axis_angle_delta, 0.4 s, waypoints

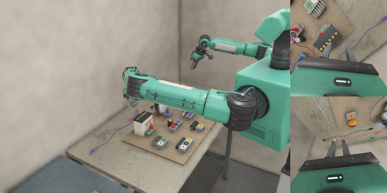R 732 -343 1104, 36 6 -93, -15 99 0, 22. L 717 216 1018, -17 14 -98, 66 75 -1, 47. Base. Camera -281 982 1740, 68 -58 -46, -67 -74 -6

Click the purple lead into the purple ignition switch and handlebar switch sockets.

right position: 0.0 0.0 0.0
left position: 2.6 11.9 -0.3; rotation: 0.56 0.45 -0.69 26.3; gripper: 5.0
base: 0.0 0.0 0.0
